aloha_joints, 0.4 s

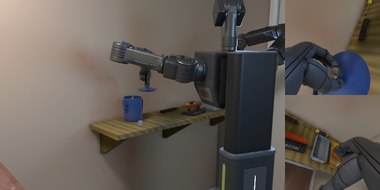R joints -12 125 17 120 93 -47 49, 482 -300 292, 0 0 -100, 100 0 0, 81, tips 13 -10 103, 18 89 104, 3 90 105, -11 90 102, -24 88 86. L joints 112 52 -111 105 77 -54 43, 570 192 217, 0 0 -100, -96 28 0, 25, tips 13 -21 105, 20 -58 105, 5 -59 105, -8 -34 48, -18 -34 44. Torso joints 745. Base. Camera -1156 837 490, 93 -33 -18, -34 -94 0
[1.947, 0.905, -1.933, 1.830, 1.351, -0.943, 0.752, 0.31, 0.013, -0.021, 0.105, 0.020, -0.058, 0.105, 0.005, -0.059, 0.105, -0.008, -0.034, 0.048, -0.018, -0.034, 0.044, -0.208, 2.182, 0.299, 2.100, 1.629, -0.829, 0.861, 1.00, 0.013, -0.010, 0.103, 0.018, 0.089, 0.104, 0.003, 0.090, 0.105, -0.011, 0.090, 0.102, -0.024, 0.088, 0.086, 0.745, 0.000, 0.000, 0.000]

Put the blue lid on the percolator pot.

[1.857, 0.933, -1.916, 1.582, 1.474, -0.857, 0.442, 0.13, 0.014, -0.033, 0.102, 0.019, -0.053, 0.104, 0.005, -0.054, 0.103, -0.009, -0.035, 0.047, -0.018, -0.035, 0.043, -0.205, 2.181, 0.298, 2.101, 1.628, -0.830, 0.860, 1.00, 0.013, -0.010, 0.103, 0.018, 0.089, 0.104, 0.003, 0.090, 0.105, -0.011, 0.090, 0.102, -0.024, 0.088, 0.086, 0.745, 0.000, 0.000, 0.000]
